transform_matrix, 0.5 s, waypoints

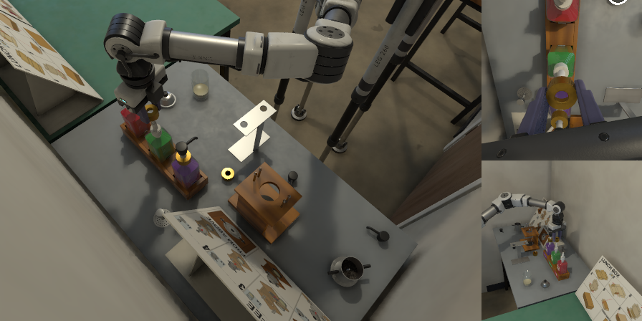R 803 -112 235, 0 1 -100, -97 -23 0, 34. Base. Camera 1008 329 899, -36 -27 -89, -69 72 6
matrix: 0.233 -0.972 -0.001 0.803 -0.972 -0.233 0.008 -0.112 -0.008 -0.001 -1.000 0.235; gripper: 0.034
base: 0.000 0.000 0.000

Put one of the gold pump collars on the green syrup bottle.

matrix: 0.406 -0.914 -0.001 0.804 -0.914 -0.406 0.008 -0.111 -0.008 -0.002 -1.000 0.197; gripper: 0.000
